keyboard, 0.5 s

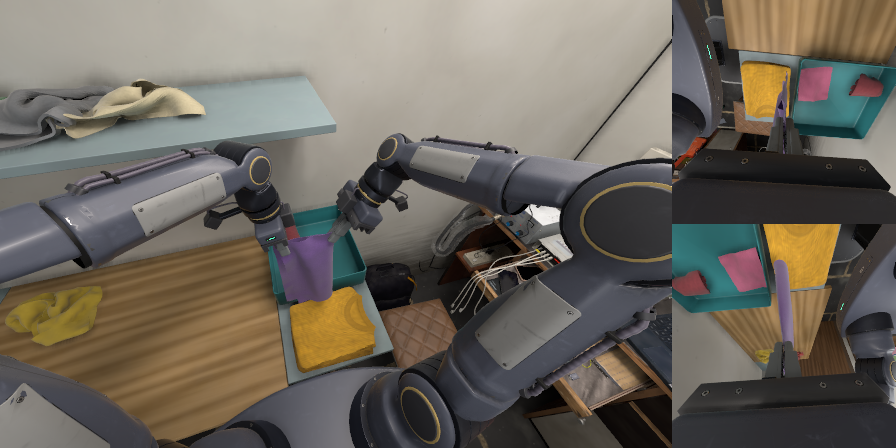R -7 429 362, -57 81 -17, 29 0 -96, 2. L -116 437 330, 13 99 4, -28 0 96, 2. Base. Camera 1572, 0 73 68, 100 0 0

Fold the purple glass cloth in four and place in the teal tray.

R> d1 w2 x2 L> d1 f1 w2 i1 x2
